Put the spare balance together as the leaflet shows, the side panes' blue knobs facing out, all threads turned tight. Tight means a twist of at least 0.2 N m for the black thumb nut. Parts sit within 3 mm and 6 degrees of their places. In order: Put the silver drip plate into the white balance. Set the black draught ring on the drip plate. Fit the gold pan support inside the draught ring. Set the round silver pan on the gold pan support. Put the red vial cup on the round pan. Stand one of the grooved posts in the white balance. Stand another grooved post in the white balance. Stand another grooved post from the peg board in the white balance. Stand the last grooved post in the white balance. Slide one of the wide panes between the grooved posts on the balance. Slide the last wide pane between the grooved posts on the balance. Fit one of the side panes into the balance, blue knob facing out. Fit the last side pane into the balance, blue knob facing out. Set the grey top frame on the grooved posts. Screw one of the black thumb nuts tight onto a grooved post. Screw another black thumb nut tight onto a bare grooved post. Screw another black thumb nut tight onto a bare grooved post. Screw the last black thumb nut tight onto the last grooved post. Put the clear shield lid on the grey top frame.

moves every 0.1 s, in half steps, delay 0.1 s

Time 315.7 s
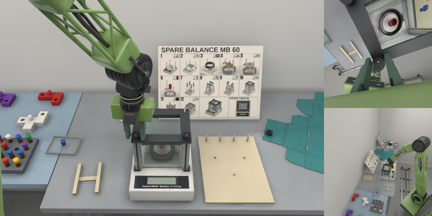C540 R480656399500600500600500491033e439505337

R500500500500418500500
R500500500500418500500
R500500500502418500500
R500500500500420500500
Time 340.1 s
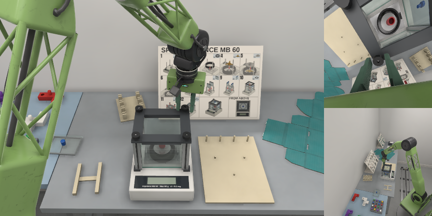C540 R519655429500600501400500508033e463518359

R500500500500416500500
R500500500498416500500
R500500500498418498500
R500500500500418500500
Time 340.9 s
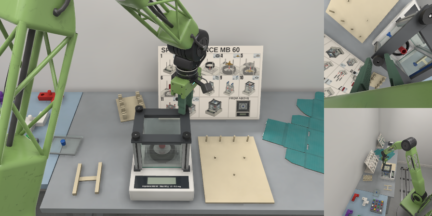C540 R518655429500600500453500412033e463518359

R500500500500418500500
R500500500500418500500
R500500500500416500500
R500500500500416500500
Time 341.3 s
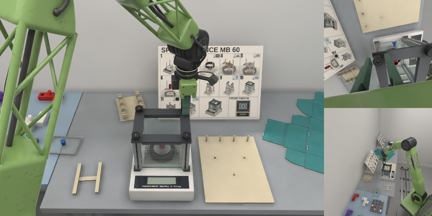C540 R519655429500600500513500401033e463518359

R500500500500418500500
R500500500500438500500
R500500500500470500500
hold
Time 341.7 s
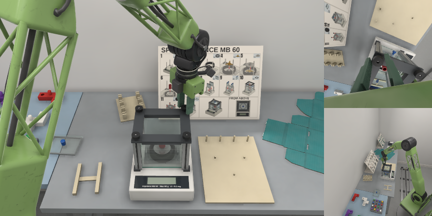C540 R519655429500600500560500420033e463518359

R500500500500500500483
hold
hold
hold
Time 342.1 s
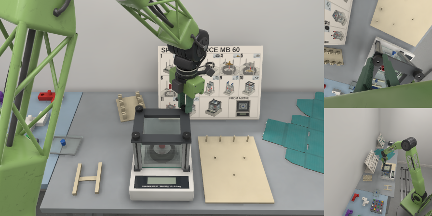C540 R518655429500600500560500420025e463518359

hold
R500500500500522500500
R500500500500554500500
R500500500500576500500
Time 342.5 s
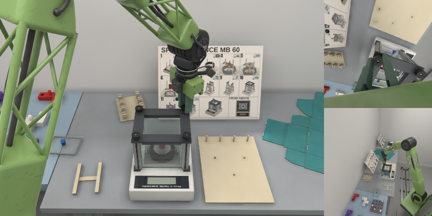C540 R518655429500600500545500411024e463518359

R500500500500582500500
R500500500500582500500
R500500500500582500500
R500500500500582500500
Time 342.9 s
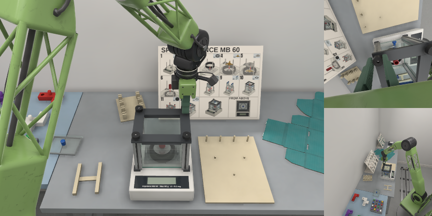C540 R519655429500600500493500400024e463518359

R500500500500582500500
R500500500500584500500
R500500502500584500500
R502500502500582500500
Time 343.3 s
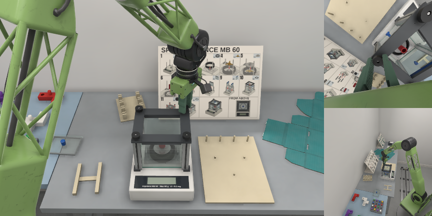C540 R518655429500600500437500422024e463518359

R502500502502582500500
R502500502502582500500
R502500502500582500500
R502500502500582500500
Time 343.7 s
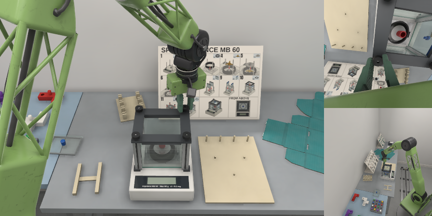C540 R518655429500600500404500472024e463518359

R502500502500582500500
R502500502500582500500
R502500502502582498500
R502500502502584498500
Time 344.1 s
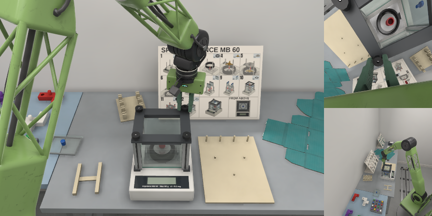C540 R518655429500600500408500539024e463518359

R502500502500584500500
R502500502500582500500
R502500502502582500500
R502500502502582500500
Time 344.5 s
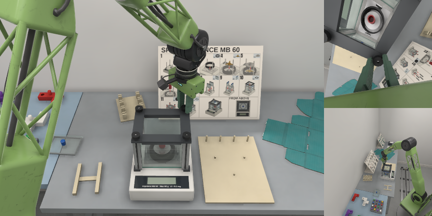C540 R518655429500600500441500581024e463518359

R504500501500582500500
R502500500500582500500
R502500500502582498500
R502500500500582498500
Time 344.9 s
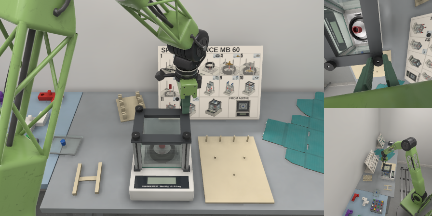C540 R518656429500600500497500600024e463518359

R502500500500582500500
R502500500502584500500
R502500500500584500500
R502500500500582500500
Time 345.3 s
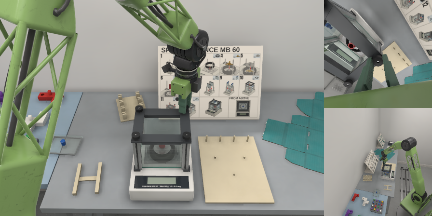C540 R518656429500600500555500583024e463518359

R502500500500582498500
R502500500500582500500
R502500500502582500500
R502500500500582498500
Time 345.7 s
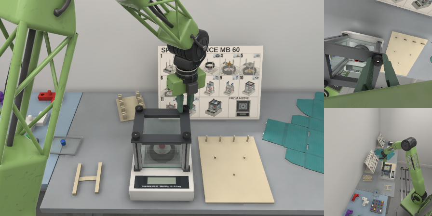C540 R518656429500600500593500537024e463519359

R502500500500582500500
R502500500500582500500
R502500500500580500500
R502500500500556500500
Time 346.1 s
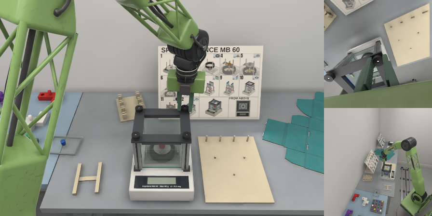C540 R518656429500600500597500477024e463519359

hold
hold
R502500500500500500500
hold
R500500500
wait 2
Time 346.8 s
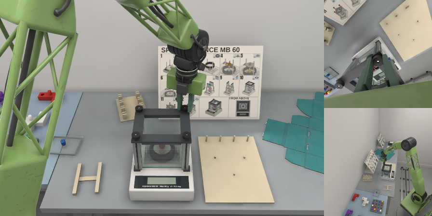C540 R518656429500600500592500460024e463519359

hold
R500500500500498500510
R502500500500484500509
R502500500500466500500
R500500500500444500500
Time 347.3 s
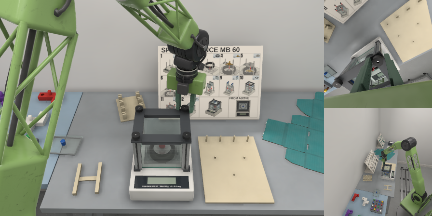C540 R519656429500600500595500468033e463519360

R500500500500426500500
R500500500500418500500
R500500500500418500500
R500500500500416500500
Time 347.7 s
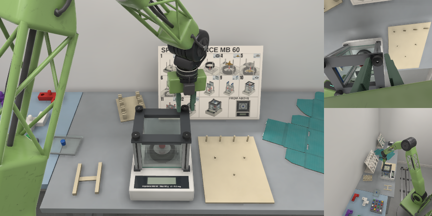C540 R519656429500600500598500521033e463519360

R500500500500416500500
R500500500500416500500
R500500500500418500500
R500500500500418500500
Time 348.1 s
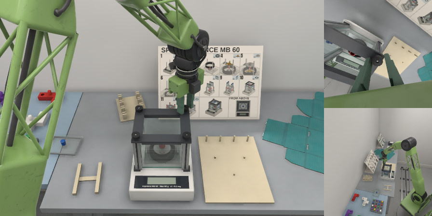C540 R519656429500600500567500574033e463519359

R500500500500416500500
R500500500500416500500
R500500500500416500500
R500500500500418500500
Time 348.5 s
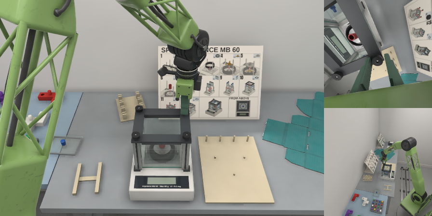C540 R519656429500600500512500599033e463519359

R500500500500418500500
R500500500500416500500
R500500500500416500500
R500500500500416500500
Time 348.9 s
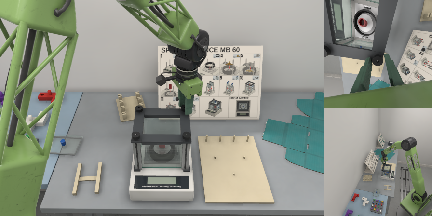C540 R519656429500600500453500588033e463519359

R500500500500416500500
R500500500500418498500
R500500500500418498500
R500500500498416500500
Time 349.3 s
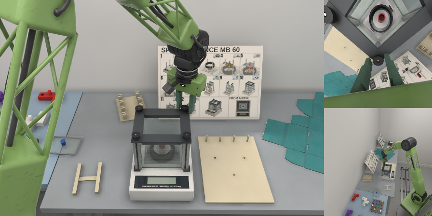C540 R519656429501600501411500545033e463518359

R500500500498416500500
R500500500500416500500
R500500498500416500500
R500502500500418500500
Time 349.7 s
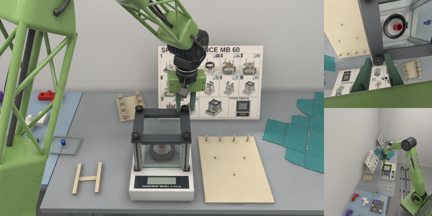C540 R519656429500600500401500484033e463518359

R498500500500418500500
R500500500500416500500
R500500500500416500500
R500500500500418500500
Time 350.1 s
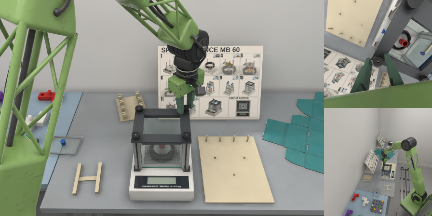C540 R519656429500600500434500425033e463518359

R500498500500418500500
R500500500500416500500
R500502500500416498500
R500500500500416498500
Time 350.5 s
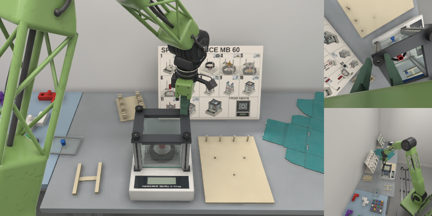C540 R519656429500600500482500402033e463518359

R500498500500416500500
R500500500498416500500
R500500500498418500500
R500500500500438500500
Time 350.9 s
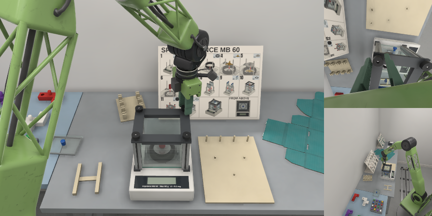C540 R519656429500600500543500410033e463518359

hold
R500500500500494500500
R500500502500500500483
R500500500
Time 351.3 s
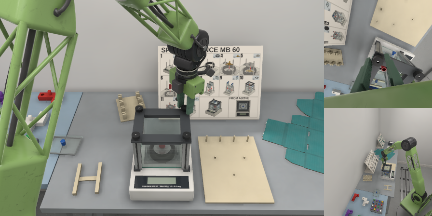C540 R519656429500600500560500420033e463518359

hold
hold
hold
hold
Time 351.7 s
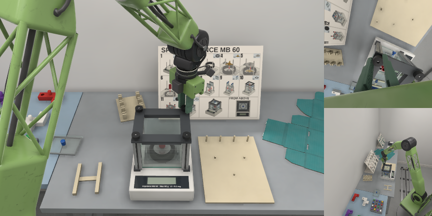C540 R519656429500600500560500420024e463518359

hold
R500500500500520500500
R500500500500554500500
R500500500500576500500
R500500500500582500500
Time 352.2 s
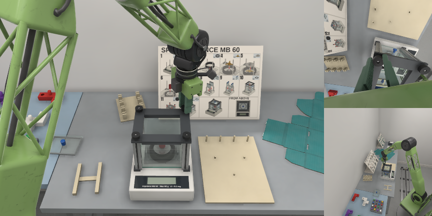C540 R519656429500600500538500407024e463518359

R500500500500582500500
R500500500500582500500
R500500500500582500500
R500500500502582500500
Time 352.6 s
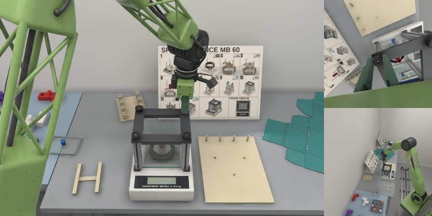C540 R519656429500600500478500402024e463518359

R500500502502582500500
R500500502500584500500
R500500502500584500500
R500500502502582500500
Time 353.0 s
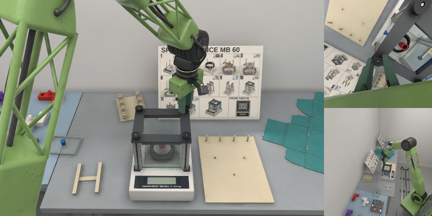C540 R519656429500600500426500433024e463519359

R500500502502582500500
R502500502502582500500
R502500502500582500500
R502500502500582500500
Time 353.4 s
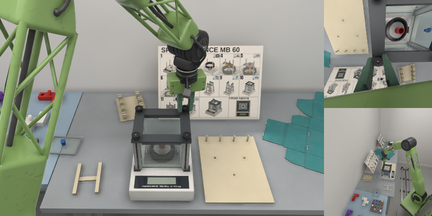C540 R518656429500600500400500494024e463519359

R502500502502582500500
R502500502502582500500
R502500502502584500500
R502500502500584500500
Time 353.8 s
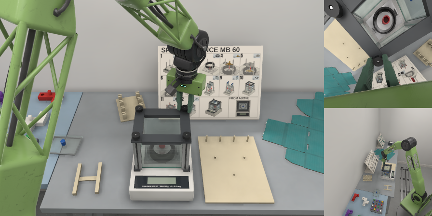C540 R518656429500600500411500546024e463518359

R502500502500582500500
R504500503502582498500
R504500503502582498500
R504500503500582500500
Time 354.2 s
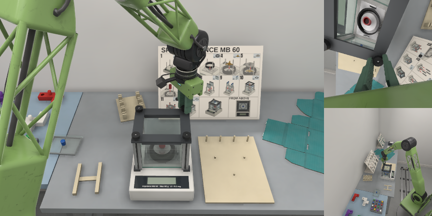C540 R518656429500600500454500589024e463518359

R504500503500582500500
R504500501502584498500
R504500501500584498500
R504502501500582498500
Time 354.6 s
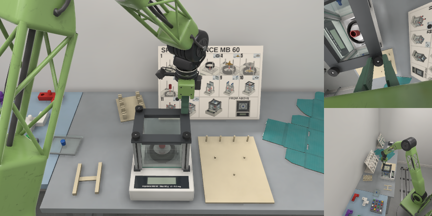C540 R518656429500600500521500598024e463519360

R504502501500582500500
R504502501500582500490
R504502501500582498500
R502502500500582498500
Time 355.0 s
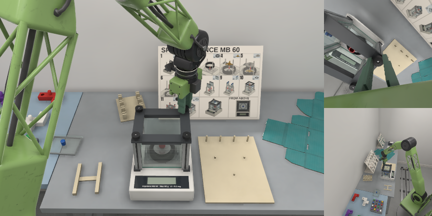C540 R518656429500600500567500574024e463519360

R502502500500582498500
R502502498500584498500
R502502498500584498500
R502502498500582498500
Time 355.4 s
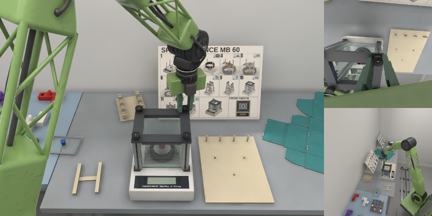C540 R518656429500600500599500514024e463519360

R502502498500582498500
R502502498500580500500
R502502498500556500500
hold
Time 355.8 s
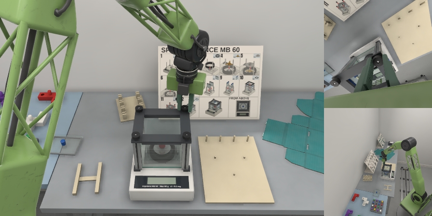C540 R518656429500600500593500462024e463519360

hold
hold
R500500500500500500500
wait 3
R502500498500484500510
R502502498500466498509
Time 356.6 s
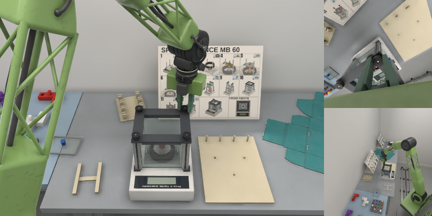C540 R518656429500600500592500460024e463519360

R502502498500442498500
R500500500500426500500
R500498502500418500500
R500500500500416500500
